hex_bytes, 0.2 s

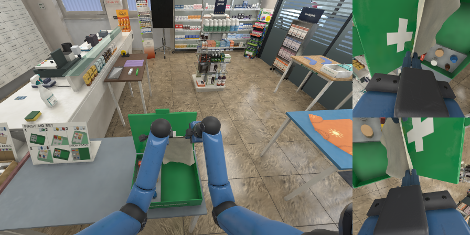R 64 579 478, -30 83 46, -7 -50 86, 4. L -65 580 467, -4 87 50, 7 50 -86, 6. Base. Camera 1727, 0 68 73, 100 0 0

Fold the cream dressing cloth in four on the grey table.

8047FE7FF8038157F1F1080D8078068027FE7F2F06800800800
